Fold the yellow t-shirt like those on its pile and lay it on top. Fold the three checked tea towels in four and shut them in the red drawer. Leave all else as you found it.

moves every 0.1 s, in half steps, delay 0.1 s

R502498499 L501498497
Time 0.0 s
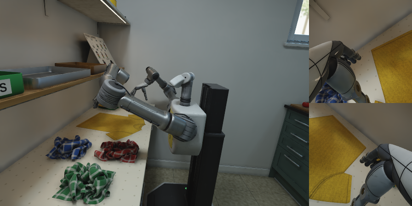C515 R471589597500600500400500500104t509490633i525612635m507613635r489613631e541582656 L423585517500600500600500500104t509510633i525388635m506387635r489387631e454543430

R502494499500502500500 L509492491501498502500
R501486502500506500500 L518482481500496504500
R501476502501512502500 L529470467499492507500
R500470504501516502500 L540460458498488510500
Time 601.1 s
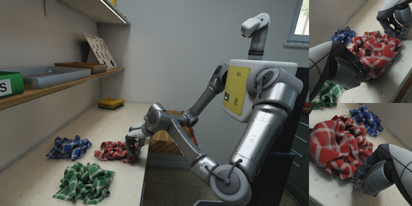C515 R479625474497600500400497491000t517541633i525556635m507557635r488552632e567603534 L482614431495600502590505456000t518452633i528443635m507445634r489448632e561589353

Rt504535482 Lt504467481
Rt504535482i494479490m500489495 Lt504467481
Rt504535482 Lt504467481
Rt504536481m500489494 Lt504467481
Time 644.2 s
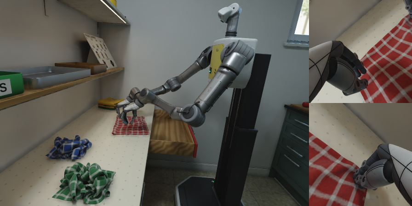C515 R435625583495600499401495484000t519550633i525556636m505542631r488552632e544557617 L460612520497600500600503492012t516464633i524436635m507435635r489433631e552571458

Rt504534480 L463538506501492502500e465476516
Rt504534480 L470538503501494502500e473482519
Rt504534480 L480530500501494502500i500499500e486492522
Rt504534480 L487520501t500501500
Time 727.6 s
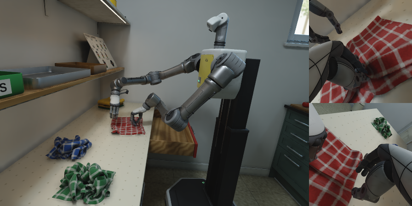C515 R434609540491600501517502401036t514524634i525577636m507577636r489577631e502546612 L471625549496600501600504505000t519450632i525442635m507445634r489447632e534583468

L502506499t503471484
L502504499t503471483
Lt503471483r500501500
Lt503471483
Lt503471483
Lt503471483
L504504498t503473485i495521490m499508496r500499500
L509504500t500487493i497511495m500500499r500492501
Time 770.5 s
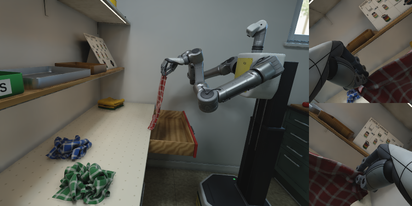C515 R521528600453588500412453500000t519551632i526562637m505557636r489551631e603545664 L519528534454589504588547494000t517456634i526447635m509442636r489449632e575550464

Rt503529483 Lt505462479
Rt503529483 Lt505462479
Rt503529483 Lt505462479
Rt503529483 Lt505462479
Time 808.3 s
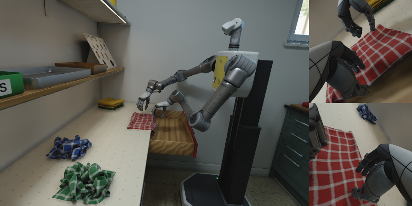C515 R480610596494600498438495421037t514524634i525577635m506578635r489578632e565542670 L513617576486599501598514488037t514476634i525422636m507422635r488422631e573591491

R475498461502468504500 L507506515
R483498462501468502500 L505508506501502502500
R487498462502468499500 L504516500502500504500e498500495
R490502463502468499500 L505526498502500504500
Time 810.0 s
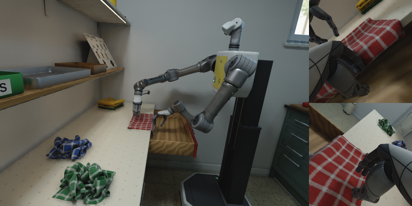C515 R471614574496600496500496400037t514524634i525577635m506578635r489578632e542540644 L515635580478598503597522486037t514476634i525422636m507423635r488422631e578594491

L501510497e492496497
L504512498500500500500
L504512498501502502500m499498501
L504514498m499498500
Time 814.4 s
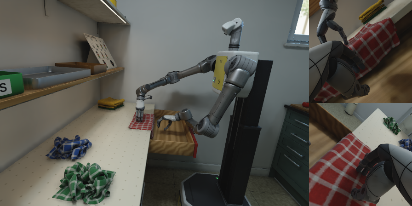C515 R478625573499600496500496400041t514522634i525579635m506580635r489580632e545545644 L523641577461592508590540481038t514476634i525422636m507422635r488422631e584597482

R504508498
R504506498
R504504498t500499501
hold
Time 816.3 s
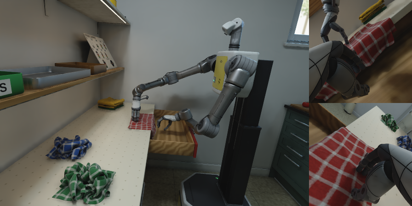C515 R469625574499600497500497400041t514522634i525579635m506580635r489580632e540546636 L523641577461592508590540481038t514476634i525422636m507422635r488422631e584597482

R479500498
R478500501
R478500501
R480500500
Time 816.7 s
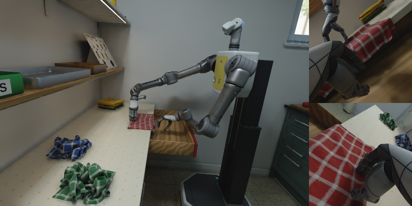C515 R464625574499600496500496400042t514521634i525579635m506580635r489580632e538545630 L523641577461592508590540481038t514476634i525422636m507422635r488422631e584597482

R487502500
R494502501t500499500
hold
R500502500
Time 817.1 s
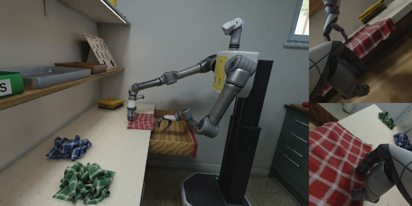C515 R461625574499600497500497400042t514521634i525579635m506580635r489580632e536545625 L523641577461592508590540481038t514476634i525422636m507422635r488422631e584597482

hold
hold
hold
Rt500499500
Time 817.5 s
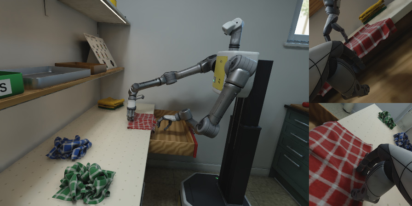C515 R461625574499600497500497400042t514522634i525579635m506580635r489580632e536545625 L523641577461592508590540481038t514476634i525422636m507422635r488422631e584597482

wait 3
Rm501500501
Rt500499500
hold
hold
Rm499500500 L502494499502500504500t500501500
L502486499501502506500t499504500i500496500m500496500r500496500e489496496
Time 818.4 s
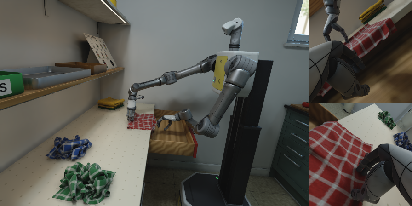C515 R460625574499600497500497400042t514522634i525579635m507580636r489580632e536545625 L523641577461592508590540481038t514476634i525422636m507422635r488422631e584597482

L500480500502502510500t499508500i500492500m500493500r500493500
L500478500503502512500t498510500i500490500m499490500r500490500
R504500498 L500478500504502514500t498511500i500489500m499490500r500489500
Rm500500499 L498476501504502514500t498511500i500489500m500489500r500489500
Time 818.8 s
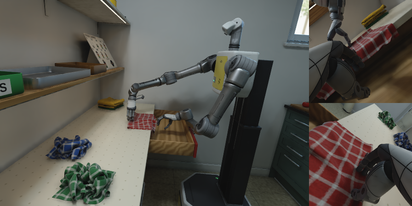C515 R460625574499600497500497400042t514522634i525579635m506579636r489580632e536545625 L523637577455589510586546480052t513483634i525415636m507415635r488415631e583596480

L496478500504502514500t498511500i500489500m500489500r500489500
L496480500504502514500t498511500i500490500m500489500r500489500
L493484499503502516500t499509500i500491500m500491500r500491500
L489486496503504516500
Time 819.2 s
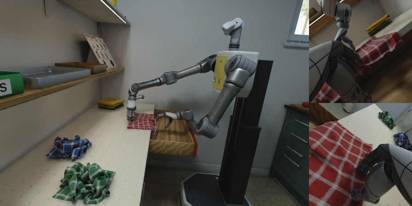C515 R461625574499600497500497400042t514521634i525579635m506579635r489580632e536545625 L522632577446583513581555480080t511497634i525401636m506401636r488400632e582596479

Rt500500501 L482488495504504514500
L478488495504502514500
L473488495504502514500e473488495
L472492495504504514500
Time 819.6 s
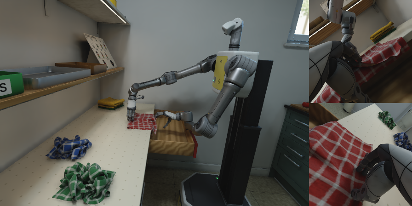C515 R461625574499600497500497400042t514522635i525579635m506579635r489580632e536545625 L517629577438576516574564480091t510502634i525395636m506396636r488395632e579595478

L470496496503504512500
Rt500500499 L472500495502502510500
L475506498504500509500
L475512498504500509500
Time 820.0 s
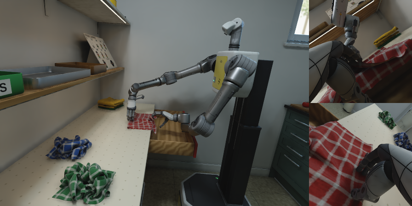C515 R461625574499600497500497400041t514522635i525579635m506579635r489580632e536545625 L511628576432570519567571480091t510502634i525395636m506396636r488395632e574592477

L473514499503500507500
L474512501503500507500
L476508500
L473504499499500503500
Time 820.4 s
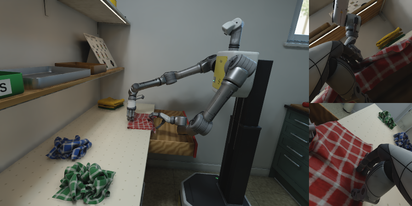C515 R460625574499600497500497400041t514522634i525579635m506579635r489580632e536545625 L504631577427565521563576482091t510502634i525395636m506396636r488395632e572591479

L473500499499500503500
Rt500500501m500500501 L473500499
L476500500
L478500499
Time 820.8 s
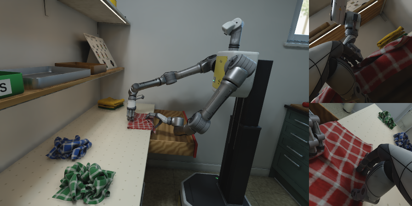C515 R460625574499600497500497400041t514522634i525579635m506579635r489580632e536545625 L498632577426564521561577482091t510502634i525395636m506395636r488395632e569590481

L482498499
L488498499e486492504
L496498500t500501500i499499500r500501500
Rm500501500 Lt500495501i499502501m500502500r500504500
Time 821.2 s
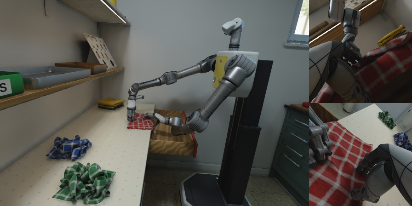C515 R461625574499600497500497400041t514522634i525579635m506579636r489580632e536545625 L494632577426564521561577482091t510502634i525395636m506395636r488395632e567588482

Lt500488501i499506501m500504500
Lt500483501i500509501m500505500r500503500
Lt500487500i500507500
Rt500500499m500500499 Lt499495500m500503500r500503500
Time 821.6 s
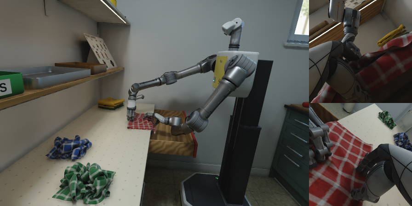C515 R461625574499600497500497400041t514522634i525579635m506580636r489580632e536545625 L494632577426564521561577482076t511492636i524401637m506399636r488399632e566588483

Lt499500499i500502499m500503500r500505500
Rm501500500 Lt498503499i500500499m500503500r500506500
Rm500500501 Lt499504499r500505500
Lt499502499i500501500m500503500r500505500
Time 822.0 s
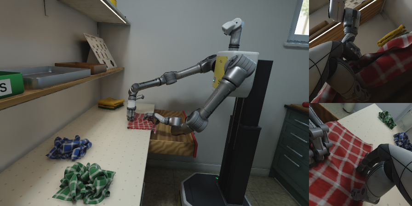C515 R460625574499600497500497400041t514522634i525579635m507580635r489580632e536545625 L494632577426564521561577482068t512488635i524405636m506403636r488404632e566588483

Rt500500501 Lt499502500i500501500r500504500
Lt499501500r500503500
Lm500502500r500503500
hold
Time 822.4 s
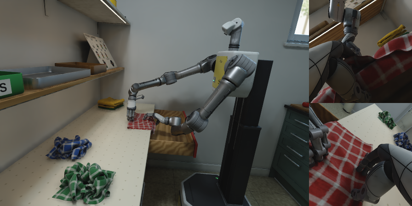C515 R461625574499600497500497400042t514522634i525579635m507580636r489580632e536545625 L494632577426564521561577482070t512491635i524405636m506406636r489409632e566588483

hold
Lt500501500
hold
hold
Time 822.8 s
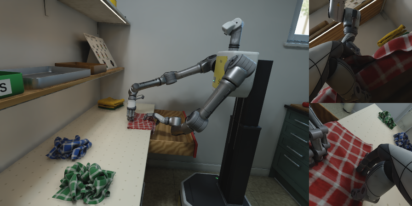C515 R461625574499600497500497400041t514522634i525579635m506580636r489580632e536545625 L494632577426564521561577482069t512492635i524405636m506407636r489411632e566588483

hold
Rm500500499
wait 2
L505496498t500497500i500501500
Rm500500501 L509494496502502499500t501485499i500508500m500504500
L509492496t502471496i500516499m500508499
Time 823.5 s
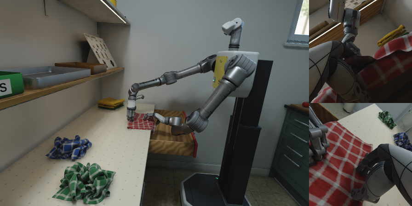C515 R461625574499600497500497400041t514522634i525579635m506580635r489580632e536545625 L495632577426564521562577482068t512491635i524406636m506407636r489411632e566588482

L509494496t503461490i499523496m500514497r500502500
L508490499t503462488i499522495m500516497r500505500
L510484498t503463488i499519495m500514497r500508500
L514482498499500498500t503465489i499519496m500510499r500510500
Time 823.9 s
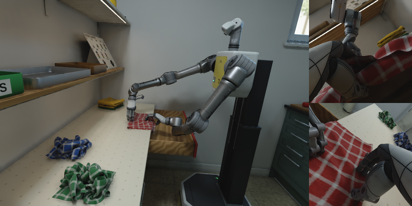C515 R460625574499600497500497400041t514522634i525579635m506580636r489580632e536545625 L496632576426564522561577482039t514476633i524421634m506421633r489414632e567589481

Rt500499499 L518482496t504463487i499519495m500511498r500510500
L520480495t504461486i499520495m500511498r500508500
Rt500499500m500500499 L523480496499500494500t504460485i498520495m500513497r500506500
L526478495t505459485i498520495r500504500
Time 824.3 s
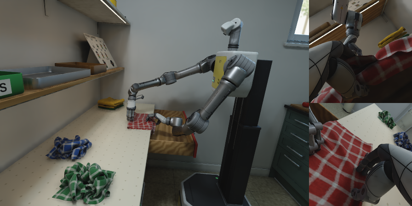C515 R460625574499600497499497400041t514522633i525579635m507580635r489580632e536545626 L496631576425563522560578483037t514477634i525425634m507424634r489425632e568589480

Rt500499501 L528478494497500493500t505458484m499513496r500505499
Rt500498501 L526476495t505456484i499521494m499514496r500505499
Rm500500501 L522478495497500493500t505455483i499521493m499514496r500505499
L517480494499502492500t506454483i498520494m500513497r500504500
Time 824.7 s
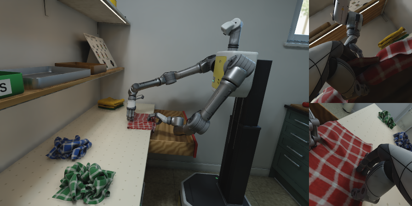C515 R460625574499600497499497400041t514522634i525579635m507580635r489580632e536544626 L499630575426564522561577483033t514478635i524430634m506428634r489430631e569590479

L517478494499502492500t506453482i498520493r500504500
L517478494497500493500t506453482m500514496r500504500
L516478493497500493500t506452481i499520493m500514495r500504500
Rt500498501 L503488497498500495500t504463485i499510497m500506498r500504500
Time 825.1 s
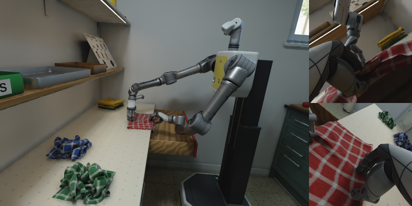C515 R461625574498600497500497400041t514522634i525579635m507580636r489580632e536545626 L502628575428566522564575482011t516466633i523441631m506438633r489434631e570590477

L497492497t502477491i499505500m500503500
Rt500499500 L498492496498500496500t501482494i499503500m500501501r500503500
L498494496t501485496i500501501r500503500
L500494496t501484495i500503500m500502500r500504500
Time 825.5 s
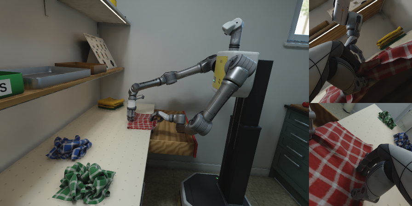C515 R461625574499600497500497400041t514522634i525579635m507580636r489580632e536545625 L503627575431569521566573481002t517460633i523443632m507440633r489438631e570590476

L500494496t502482494i500504499m500504500
L500494496499500498500t502480493i500506498m500505499r500503500
L502494495t502479492
Rt500498500 L502494495499500498500t502483494i499504499r500502500
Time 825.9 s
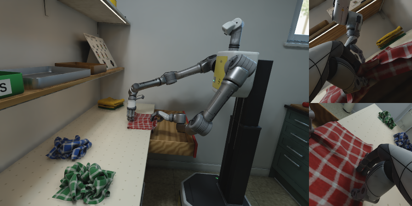C515 R461625574499600497499497400041t514522634i525579635m507580636r489580632e536545625 L503627574431570521567572481001t517460634i524443633m507441634r489442632e570590475

L505494496t501487496i499502499m499503499
L505492496499500498500t501491498i500501500m499502500
L505494496t500493498i501500500m500501500r500501500
Lt500496499i501500500
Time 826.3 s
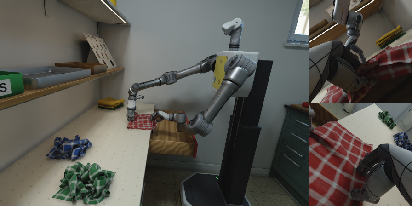C515 R461625574499600497500497400041t514522634i525579635m507580636r489580632e536545625 L503626574432571521568571480001t517459634i524442634m506442635r489444631e571590474

Lt500497499r500501500
Lt500498500i499500500
Rt500498501 Lt500499500
Lt500499500i500499501
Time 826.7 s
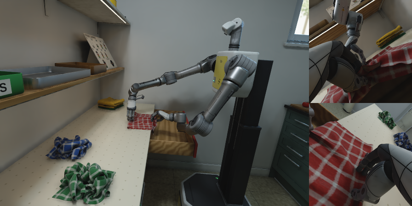C515 R461625574499600497500497400041t514522634i525579635m507580636r489580632e536545625 L504626574432571521568571480002t517459634i524440635m507441635r489445631e571590474

L502498499
Lr500501500
Lt500499500i500501500m500500501
hold
hold
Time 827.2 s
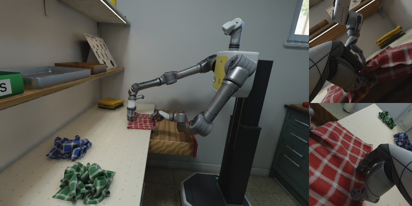C515 R461625574499600497500497400041t514522634i525579635m507580636r489580632e536545625 L504626574432571521568571480002t517459634i525440636m507442636r489446632e571590474

Lm500501500r500501500
Li500501500
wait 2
Lt501490497i499506498m500503498
Rt500498500 Lt502477491i498512495m499507497
Lt504465483i497519491m499511495
Lt505463480i496520490m499512494
Lt505464481r500501500
Lt505464481i491516492m499512494
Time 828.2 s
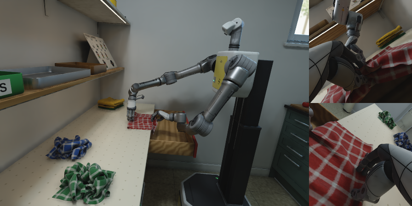C515 R461625574499600497500497400041t514522634i525579635m507580636r489580632e536545625 L504626574432571521568571480000t518456634i530445634m506443635r489447631e571590474

Lt504465481i493518491
Lt504465481i493519491r500501500
Lt504465481
Lt504465480i495521490
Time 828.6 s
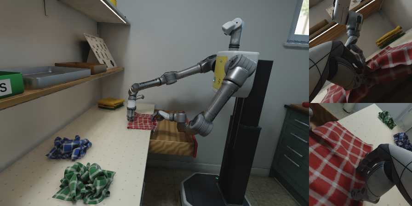C515 R461625574499600497500497400041t514522634i525579635m507580636r489580632e536545625 L504626574432571521568571480000t518454633i527443635m505444635r489447632e571591474

Lt504465481
Lt504465480
Lt504465480
Rt500502500i500498500m500497500r500497500 Lt504465480i497523489
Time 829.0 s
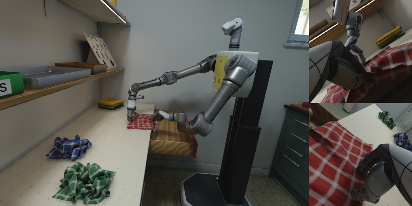C515 R461625574499600497500497400041t514522634i525579635m507580636r489580632e536545625 L504626574432571521568571480000t518454633i523441636m505445635r489448632e571591474

R502502499t501506500i500494500m500493500r500493500 Lt504465481
Rt501509500i500491500m500490500r500490500 L500498500t504465481
Rt502511500i500489500m500489499r500489500 Lt504465481
Rt500499500i500489500m500489500r500489500 Lt504465481
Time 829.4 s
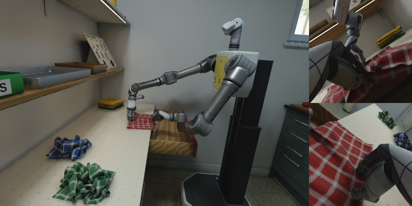C515 R460625574499600497499497400033t514524634i525574635m507573636r489574632e536545625 L504626574432571521568571480000t518454633i525441636m505445635r489448632e571590474

Ri500495500m500494500r500494500 Lt504465481
Ri500495500m500495500r500495500 Lt504465481
Rt501515497i499495498m500498498r500496500 Lt504465481
Rt503530492i498487495m500494497 Lt504465481
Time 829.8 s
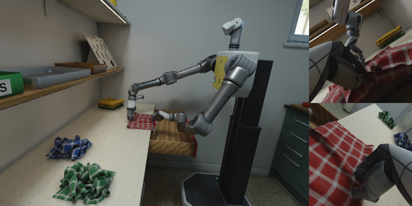C515 R460625574499600497500497400023t514525634i525564636m507564636r489564632e536545625 L504626574432571521568571480000t518454633i525441636m505445635r489448632e571591474

Rt505542484i497482491m499491495r500497500 Lt504465480
R504500498t503531486i498484493m499491496r500497500 Lt504465480
R504502500t502526487m499491496r500497500 Lt504465480r500501500
Rt502525488 Lt504465481
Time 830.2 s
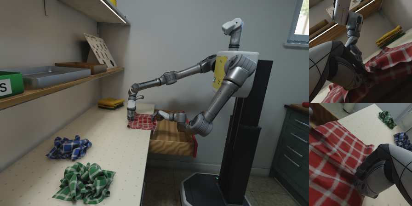C515 R460626574499600496500496400000t518543631i525558633m506560634r489559632e536545624 L504626574432571521568571480000t518454633i525442636m505445635r489448632e571591474

R504504498t502524490i495485494m500490497r500497499 Lt504465481
Rt502521491i495487495r500497499 Lt504465481
Rt501518493i496488495m500491497r500497500 Lt504465480
R503504501t501514495i498488496m500493498r500497500 Lt504465480
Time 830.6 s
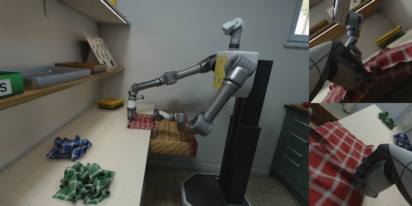C515 R461625574499600496500496400000t518543631i524558634m506559634r489556631e536545624 L504626574432571521568571480000t518454633i525441636m505445635r489449632e571590474

Rt500510497i499491497m500495498 Lt504465481
Rt500506499i499493498m500496499r500498500 Lt504465481
Rt500504500i499495499m500497500 Lt504465480
Rt499501500i499497499m500498500 Lt504465480
R503504501t499500500i500497499r500499500 Lt504465480
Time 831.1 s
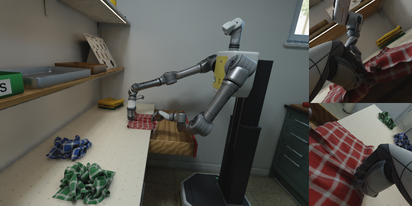C515 R461625574499600496500496400000t517541633i524557635m507557635r489553631e536545624 L504626574432571521568571480000t518454633i525442636m505445635r489449632e571590474

Lt504465481
Rt499499501i500498500 Lt504465481
R503504503m500499500 Lt504465480
Rt500499501i500499500 Lt504465480
Lt504465481
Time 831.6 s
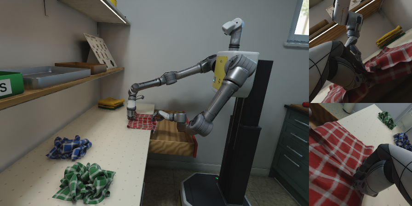C515 R460625574499600496500496400000t517540634i525556635m507557635r489552631e536545624 L504626574432571521568571480000t518454633i525442636m505445635r489449632e571591474

Lt504465481
Lt504465481
Lt504465480
Lt504465480
Rt500498500 Lt504465481
Lt504465481
Rt500504499i499496499m500497499 Lt504465481
Rt501517494i498489496m499494497 Lt504465480
Rt503530487i496482492m499490495 Lt504465480
Rt504536482i495479489m499488494 Lt504465481
Rt504535482 Lt504465481
R505504502t504535482i493480490 Lt504465481
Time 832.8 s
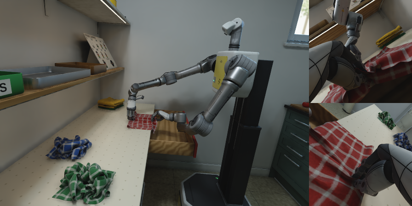C515 R460625574498600496500496400000t517542633i527554635m507556635r489552631e536545624 L504626574432571521568571480000t518454633i525442636m505445635r489449632e571591474

Rt504535482i493479490m498487494 Lt504465480
Rt504535482 Lt504465480
Rt504536481i493478489 Lt504465481
Rt505536481i493478489m498487493 Lt504465481
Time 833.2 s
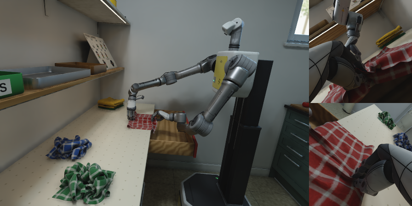C515 R460625574499600496500496400000t517542633i526554635m507555636r489552631e536545624 L504626574432571521568571480000t518454633i525441636m505445635r489449632e571591474

Rt505536481 Lt504465481
R505502502t505536481 L502496499t504465480
R505498502t505537481 L500492500t504465480
R504492500t505537481 L499486498499498498500t504465481e491494500
R504484500t505537481 L499478498t504465480
